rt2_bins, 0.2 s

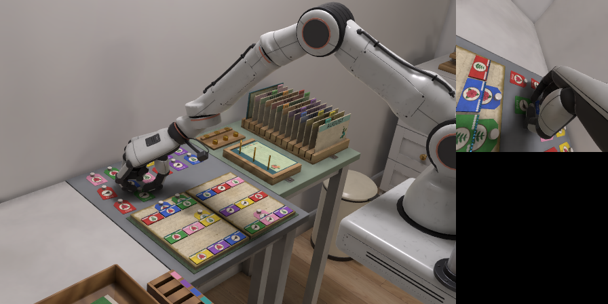R 756 269 3, 20 1 -98, 45 89 10, 4, tips 24 48 155, 25 86 157, 9 61 105, -14 57 94, -30 55 84. Base. Camera -253 1001 825, 60 -64 -48, -69 -72 9

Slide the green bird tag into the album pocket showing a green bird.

0 128 128 128 128 128 128 248 128 128 128 128 128 128 128 128 128 128 128 128 128 128 128 128 128 128
